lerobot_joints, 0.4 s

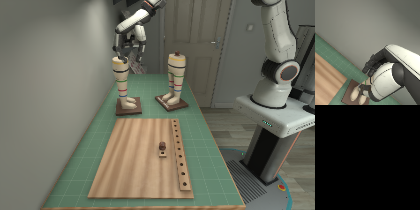R joints 22 22 73 -9 56 -25, 734 -236 317, 1 0 -100, 97 -26 1, 35, tips 21 38 177, 33 95 178, 9 94 178, -14 57 94, -30 55 85. Torso joints 531. Base. Camera 910 464 492, -34 -80 -50, -92 39 1
{"j1.pos": 22.4, "j2.pos": 22.0, "j3.pos": 73.0, "j4.pos": -8.9, "j5.pos": 56.0, "j6.pos": -24.9, "grip.pos": 26, "thumb_x.pos": 21.3, "thumb_y.pos": 38.1, "thumb_z.pos": 176.6, "index_x.pos": 33.3, "index_y.pos": 94.6, "index_z.pos": 178.1, "middle_x.pos": 9.0, "middle_y.pos": 94.4, "middle_z.pos": 178.3, "ring_x.pos": -14.1, "ring_y.pos": 56.6, "ring_z.pos": 94.0, "little_x.pos": -30.0, "little_y.pos": 55.4, "little_z.pos": 84.6, "t1.pos": 530.5, "forward.pos": 0.0, "left.pos": 0.0, "turn_left.pos": 0.0}

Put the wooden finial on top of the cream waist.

{"j1.pos": 13.1, "j2.pos": 14.8, "j3.pos": 87.8, "j4.pos": -16.8, "j5.pos": 46.6, "j6.pos": -4.5, "grip.pos": 26, "thumb_x.pos": 21.5, "thumb_y.pos": 38.4, "thumb_z.pos": 176.6, "index_x.pos": 33.3, "index_y.pos": 94.2, "index_z.pos": 178.0, "middle_x.pos": 9.0, "middle_y.pos": 94.5, "middle_z.pos": 178.3, "ring_x.pos": -14.1, "ring_y.pos": 56.6, "ring_z.pos": 93.1, "little_x.pos": -30.4, "little_y.pos": 55.2, "little_z.pos": 85.0, "t1.pos": 530.5, "forward.pos": 0.0, "left.pos": 0.1, "turn_left.pos": 0.0}
